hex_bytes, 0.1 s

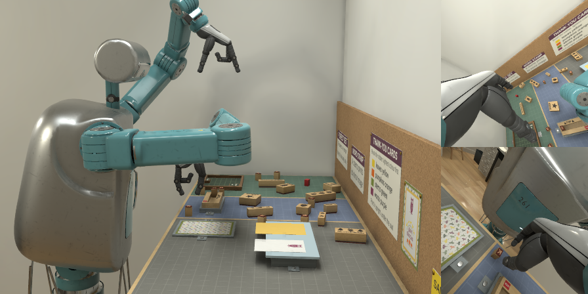R -91 352 1397, 1 100 0, -100 1 -1, 17, tips 15 25 125, 15 70 126, 6 44 74. L -4 1 1536, 0 100 0, -99 0 -17, 72, tips 15 12 123, 16 -106 124, 6 -43 74. Base. Camera 1276, 0 16 99, 100 0 0

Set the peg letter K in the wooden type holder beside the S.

800800800800800800D26800800800800800800800800800800800800800800800411800800800800800800800800800800800800
